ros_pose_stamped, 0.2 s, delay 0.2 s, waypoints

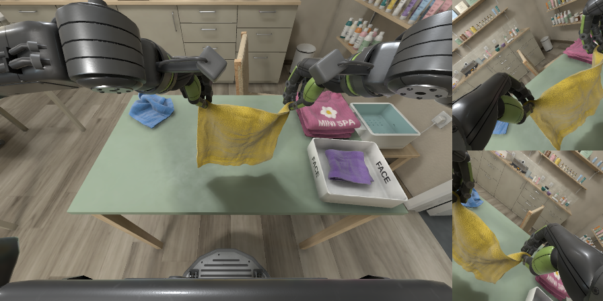R 416 -148 283, 23 16 -96, 95 19 25, 2, tips 14 42 122, 22 58 125, 5 59 126, -12 52 122, -27 54 110. L 417 49 285, 22 -16 -96, -94 23 -25, 0, tips 17 -45 121, 22 -60 126, 4 -57 125, -12 -53 122, -28 -55 109. Base. Head 0 52. Camera 97 -1 521, 62 0 -79, 0 -100 0
right_pose: {position: {x: 0.4157, y: -0.1477, z: 0.2826}, orientation: {x: 0.624, y: 0.769, z: 0.133, w: 0.040}}
right_gripper: {position: 0.0015}
right_thumb: {thumb_x: 0.0142, thumb_y: 0.0423, thumb_z: 0.1220}
right_index: {index_x: 0.0216, index_y: 0.0584, index_z: 0.1254}
right_middle: {middle_x: 0.0047, middle_y: 0.0592, middle_z: 0.1257}
right_ring: {ring_x: -0.0123, ring_y: 0.0523, ring_z: 0.1215}
right_little: {little_x: -0.0273, little_y: 0.0543, little_z: 0.1096}
left_pose: {position: {x: 0.4166, y: 0.0488, z: 0.2852}, orientation: {x: -0.608, y: 0.782, z: -0.133, w: 0.036}}
left_gripper: {position: 0.0000}
left_thumb: {thumb_x: 0.0171, thumb_y: -0.0445, thumb_z: 0.1215}
left_index: {index_x: 0.0221, index_y: -0.0598, index_z: 0.1256}
left_middle: {middle_x: 0.0043, middle_y: -0.0573, middle_z: 0.1249}
left_ring: {ring_x: -0.0122, ring_y: -0.0529, ring_z: 0.1220}
left_little: {little_x: -0.0280, little_y: -0.0553, little_z: 0.1092}
base: {forward: 0.0000, left: 0.0000, turn_left: 0.000}
head: {pan: -0.001, tilt: 0.906}

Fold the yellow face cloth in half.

right_pose: {position: {x: 0.4156, y: -0.1484, z: 0.2827}, orientation: {x: 0.624, y: 0.769, z: 0.133, w: 0.040}}
right_gripper: {position: 0.0000}
right_thumb: {thumb_x: 0.0173, thumb_y: 0.0571, thumb_z: 0.1159}
right_index: {index_x: 0.0202, index_y: 0.0459, index_z: 0.1206}
right_middle: {middle_x: 0.0045, middle_y: 0.0533, middle_z: 0.1231}
right_ring: {ring_x: -0.0123, ring_y: 0.0532, ring_z: 0.1215}
right_little: {little_x: -0.0272, little_y: 0.0552, little_z: 0.1096}
left_pose: {position: {x: 0.4161, y: 0.0481, z: 0.2853}, orientation: {x: -0.608, y: 0.782, z: -0.131, w: 0.033}}
left_thumb: {thumb_x: 0.0172, thumb_y: -0.0577, thumb_z: 0.1156}
left_index: {index_x: 0.0204, index_y: -0.0478, index_z: 0.1208}
left_middle: {middle_x: 0.0043, middle_y: -0.0531, middle_z: 0.1223}
left_ring: {ring_x: -0.0122, ring_y: -0.0538, ring_z: 0.1220}
left_little: {little_x: -0.0278, little_y: -0.0567, little_z: 0.1092}
base: {forward: -0.0002, left: 0.0003, turn_left: 0.000}
